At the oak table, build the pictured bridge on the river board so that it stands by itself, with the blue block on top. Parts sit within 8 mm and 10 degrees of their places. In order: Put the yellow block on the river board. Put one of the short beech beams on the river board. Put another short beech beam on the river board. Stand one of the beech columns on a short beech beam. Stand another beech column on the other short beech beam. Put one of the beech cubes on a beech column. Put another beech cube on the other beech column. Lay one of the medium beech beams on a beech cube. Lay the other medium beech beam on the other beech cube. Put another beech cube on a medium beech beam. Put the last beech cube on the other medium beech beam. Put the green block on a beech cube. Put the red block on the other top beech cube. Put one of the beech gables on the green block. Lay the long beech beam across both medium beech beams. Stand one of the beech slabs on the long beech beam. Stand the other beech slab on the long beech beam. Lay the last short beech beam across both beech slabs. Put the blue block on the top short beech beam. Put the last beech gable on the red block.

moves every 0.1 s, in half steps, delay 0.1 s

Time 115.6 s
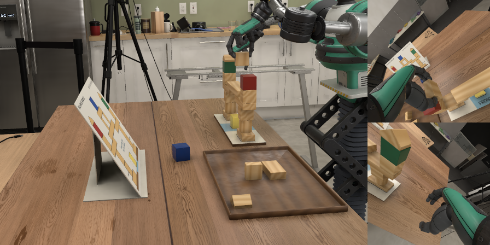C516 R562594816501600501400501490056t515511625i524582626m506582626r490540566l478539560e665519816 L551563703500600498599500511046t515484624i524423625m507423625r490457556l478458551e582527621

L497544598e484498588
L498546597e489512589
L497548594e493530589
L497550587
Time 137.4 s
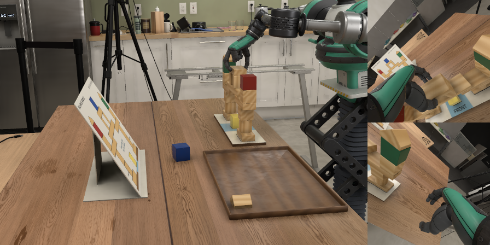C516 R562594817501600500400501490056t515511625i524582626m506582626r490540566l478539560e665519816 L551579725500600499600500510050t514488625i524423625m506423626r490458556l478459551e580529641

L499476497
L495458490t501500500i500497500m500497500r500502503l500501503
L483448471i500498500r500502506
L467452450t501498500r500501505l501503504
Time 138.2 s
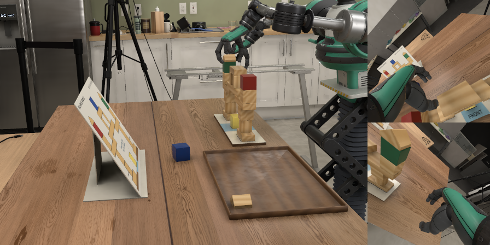C516 R562594816501600500400501490056t515511625i524582626m506582626r490540566l478539560e665519816 L538571706500600500599500512056t515489625i524418625m506418626r490460563l478461558e581526625

L446552419500494500500r500500502
L447556421499494502500r500500502
L449558422499492502500r500500502e513524454
L449558422500492500500e515520460
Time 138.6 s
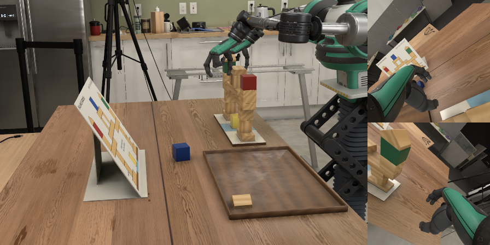C516 R562594816501600500400501490056t515511625i524582626m506582626r490540566l478539560e665519816 L526583689500600499599500517056t515489625i524418625m506418626r490460565l478461559e584532614

L449556422500492500500
L449554422499492502500
L450560423500492500500
L449556422500494500500
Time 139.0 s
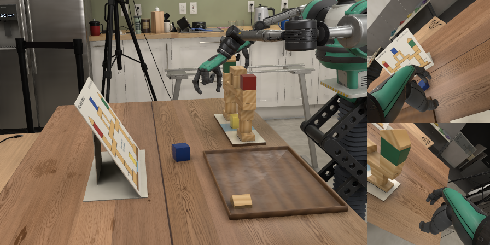C516 R562594816501600500400501490056t515511625i524582626m506582626r490540566l478539560e665519816 L515596673501600499597499523056t515489625i524418625m506418626r490460566l478461559e587538607

L447556421499494502500
L447558421501494503500e507520488
L449558422502494501500
L450558423
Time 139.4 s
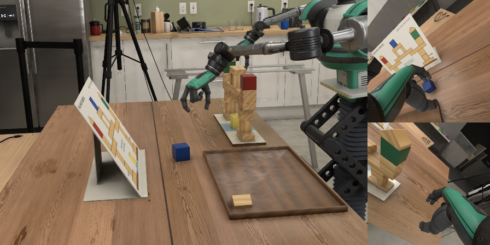C516 R562594816501600500400501490056t515511625i524582626m506582626r490540566l478539560e665519816 L503608656501600500596499527056t515489625i524418625m506418626r490460566l478461559e588543604

L451562426499496502500
L452564432
L465558449
L477550468
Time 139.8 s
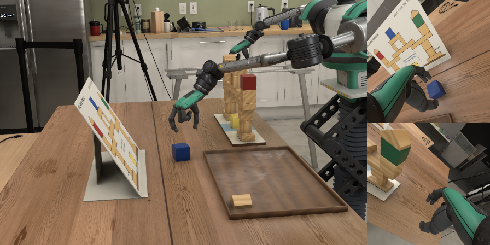C516 R562594816501600501400501490056t515511625i524582626m506582626r490540566l478539560e665519816 L493622641501600499596499528056t515489625i524418625m506418626r490460566l478461559e588550607

L489534487
L497518498
L500508500
L500504500
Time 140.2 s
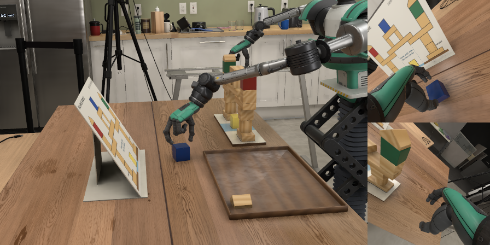C516 R562594817501600500400501490056t515511625i524582626m506582626r490540566l478539560e665519816 L492627640501600499596500528056t515489625i524418625m506418626r490460566l478461559e588553609

hold
hold
hold
L502510501
L503520502e497502505
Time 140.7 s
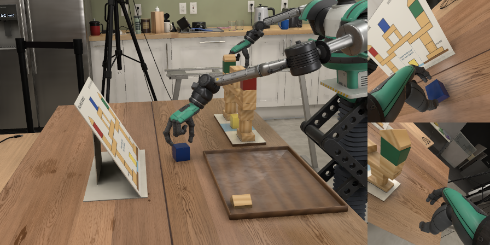C516 R562594816501600500400501490056t515511625i524582626m506582626r490540566l478539560e665519816 L492627640500600499596500528056t515489625i524418625m506418626r490460566l478461559e588553609

L502526501
L499524502t500497500i500503500m500503500
L500520500t500495500i500505500m500505500
L500512500i500505500m500505500
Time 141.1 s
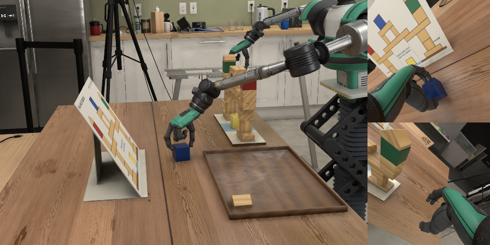C516 R562594816501600500400501490056t515511625i524582626m506582626r490540566l478539560e665519816 L492633640500600499596500528053t515488625i524419625m506420626r490460566l478461559e588555611

Lt500496500i500505500m500506500
Lt500499500i500501500m500501500
Lt500493499i499502500m500503499r500500499
L502498501t501487498i499505499m500505498r500500497l501500497
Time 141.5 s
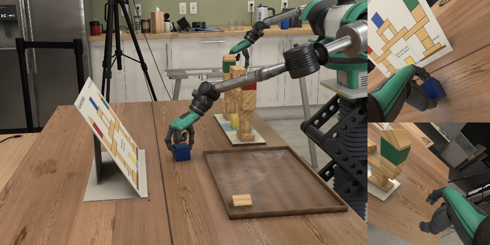C516 R562594816501600500400501490056t515511625i524582626m506582626r490540566l478539560e665519816 L492634640500600499596500528048t515486625i524422626m506423626r490460566l478461559e588555611

L503484502t501485498i499507499m500507498
L503466507r500500497
L514446523t501485498i500508499m500509498r500500497l501499498
L529430541l501499498
